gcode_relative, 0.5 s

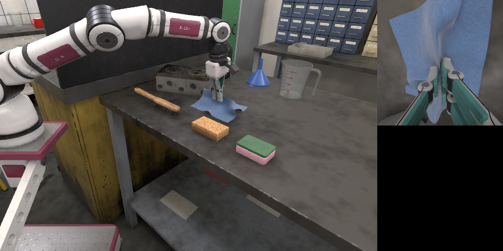R 457 -722 912, 9 -11 -99, -66 74 -14, 2. Camera -402 -585 1281, 86 -2 -50, -2 -100 1

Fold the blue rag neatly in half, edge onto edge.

G91 G1 X11.3 Y-21.3 Z41.2 A-9.3 B-8.1 C0.6 S4.9
